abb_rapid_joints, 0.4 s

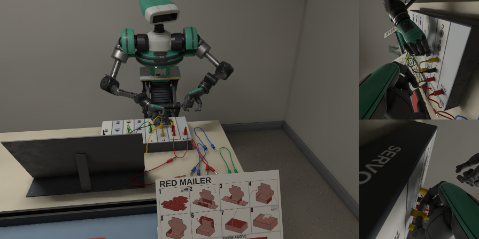R joints 35 27 -43 93 42 -29 -75, 615 -30 74, 88 2 -47, -2 100 2, 2, tips 15 34 106, 18 57 109, 6 45 62, -10 43 56, -22 42 51. L joints 48 43 -40 94 82 -49 -91, 613 133 152, 75 -12 -65, 16 99 0, 15, tips 17 -26 106, 17 -68 107, 7 -44 74, -10 -41 66, -21 -39 59. Torso joints 263. Base. Camera 2098 -107 924, -87 10 -48, 12 99 0
T_ROB_R: MoveAbsJ [35.0,26.9,-43.2,93.4,42.5,-29.0,-75.5], vmax, fine, tool0;
T_ROB_R: g_MoveTo 1.9;
T_ROB_R: Set_thumb [14.6,34.2,106.0];
T_ROB_R: Set_index [18.4,56.8,108.5];
T_ROB_R: Set_middle [6.3,45.5,62.5];
T_ROB_R: Set_ring [-10.1,43.0,55.9];
T_ROB_R: Set_little [-21.9,41.9,50.8];
T_ROB_L: MoveAbsJ [48.1,43.4,-39.9,94.3,82.4,-49.3,-91.4], vmax, fine, tool0;
T_ROB_L: g_MoveTo 15.1;
T_ROB_L: Set_thumb [17.2,-25.7,106.2];
T_ROB_L: Set_index [17.1,-68.0,107.4];
T_ROB_L: Set_middle [6.6,-43.6,73.6];
T_ROB_L: Set_ring [-10.3,-40.6,66.2];
T_ROB_L: Set_little [-21.3,-39.5,59.4];
Set_torso [263.5];
Set_base [0.0,0.0,0.0];

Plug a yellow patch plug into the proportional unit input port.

T_ROB_R: MoveAbsJ [35.0,26.9,-43.4,93.1,42.5,-29.2,-75.5], vmax, fine, tool0;
T_ROB_R: g_MoveTo 0.2;
T_ROB_R: Set_thumb [19.7,50.2,97.1];
T_ROB_R: Set_index [22.6,39.1,95.9];
T_ROB_R: Set_middle [6.3,45.1,62.9];
T_ROB_R: Set_ring [-10.2,43.3,55.7];
T_ROB_R: Set_little [-21.5,41.9,50.7];
T_ROB_L: MoveAbsJ [48.3,43.3,-39.9,94.1,82.5,-49.4,-91.5], vmax, fine, tool0;
T_ROB_L: g_MoveTo 14.8;
T_ROB_L: Set_thumb [17.2,-25.8,106.1];
T_ROB_L: Set_middle [6.6,-43.6,73.7];
T_ROB_L: Set_ring [-10.3,-40.7,66.4];
T_ROB_L: Set_little [-20.9,-39.5,59.4];
